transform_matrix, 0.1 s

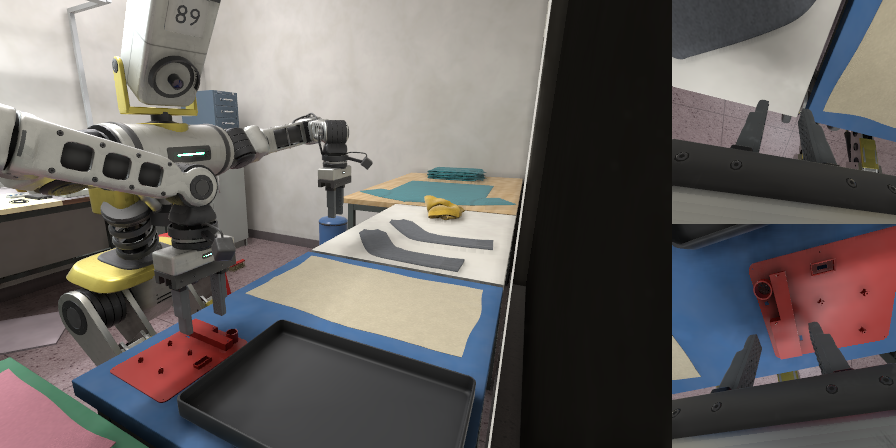R 303 -199 36, 0 0 -100, -12 -99 0, 54. L 325 278 106, 0 0 -100, -4 -100 0, 35. Base. Camera 692 -574 319, -38 89 -26, 92 39 0
right matrix: 0.993 -0.119 -0.005 0.303 -0.119 -0.993 0.005 -0.199 -0.005 -0.004 -1.000 0.036; gripper: 0.054
left matrix: 0.999 -0.042 0.003 0.325 -0.042 -0.999 0.003 0.278 0.003 -0.003 -1.000 0.106; gripper: 0.035
base: 0.000 0.000 0.000

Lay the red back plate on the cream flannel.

right matrix: 0.993 -0.120 -0.004 0.303 -0.120 -0.993 0.002 -0.200 -0.004 -0.002 -1.000 0.022
left matrix: 0.999 -0.042 0.003 0.326 -0.042 -0.999 0.003 0.279 0.003 -0.003 -1.000 0.105
